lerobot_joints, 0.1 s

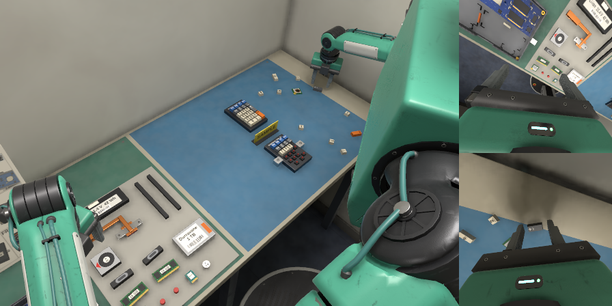R joints -24 48 22 73 51 -70 60, 282 -754 34, 0 -8 -100, -100 -6 0, 50. L joints 46 50 -52 103 64 -97 42, 560 309 257, 0 0 -100, 0 -100 0, 110. Torso joints 870. Base. Camera 214 486 943, 21 -62 -76, -92 -39 6
{"right_j1.pos": -24.3, "right_j2.pos": 48.2, "right_j3.pos": 22.0, "right_j4.pos": 72.8, "right_j5.pos": 50.9, "right_j6.pos": -69.9, "right_j7.pos": 59.5, "right_grip.pos": 45, "left_j1.pos": 45.7, "left_j2.pos": 49.5, "left_j3.pos": -51.9, "left_j4.pos": 102.8, "left_j5.pos": 63.9, "left_j6.pos": -97.0, "left_j7.pos": 42.2, "left_grip.pos": 100, "t1.pos": 870.4, "forward.pos": 0.0, "left.pos": 0.0, "turn_left.pos": 0.0}

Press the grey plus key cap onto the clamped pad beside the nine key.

{"right_j1.pos": -22.8, "right_j2.pos": 47.6, "right_j3.pos": 20.8, "right_j4.pos": 71.2, "right_j5.pos": 50.3, "right_j6.pos": -69.1, "right_j7.pos": 59.4, "right_grip.pos": 45, "left_j1.pos": 45.7, "left_j2.pos": 49.6, "left_j3.pos": -51.9, "left_j4.pos": 102.9, "left_j5.pos": 63.9, "left_j6.pos": -97.0, "left_j7.pos": 42.2, "left_grip.pos": 100, "t1.pos": 870.4, "forward.pos": 0.0, "left.pos": 0.0, "turn_left.pos": 0.0}
